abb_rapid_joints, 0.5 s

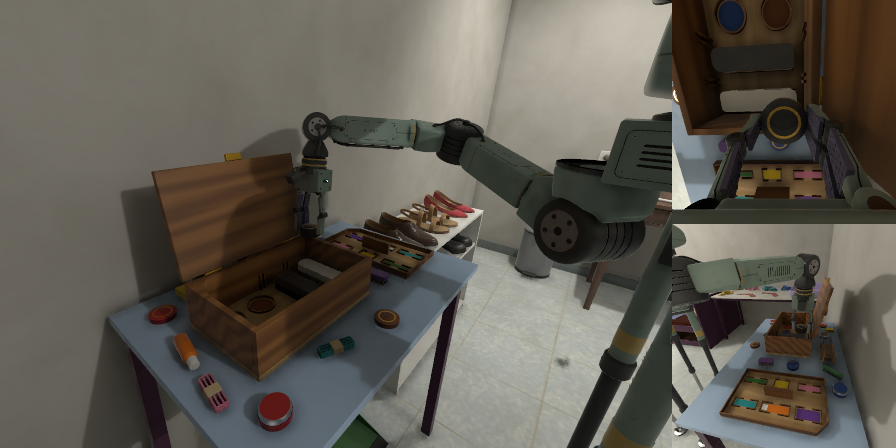R joints 36 106 -89 86 -67 89 -41, 770 107 154, -5 12 -99, 100 2 -5, 55. Torso joints 615. Base. Camera 218 643 456, 61 -70 -36, -75 -66 3
MoveAbsJ [36.2,106.0,-88.6,85.5,-67.4,89.3,-40.7], vmax, fine, tool0;
g_MoveTo 55.2;
Set_torso [614.6];
Set_base [0.0,0.0,0.0];

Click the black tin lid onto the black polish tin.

MoveAbsJ [21.4,108.4,-93.9,87.9,-69.8,80.4,-2.7], vmax, fine, tool0;
g_MoveTo 46.7;
Set_base [-0.1,0.0,0.0];
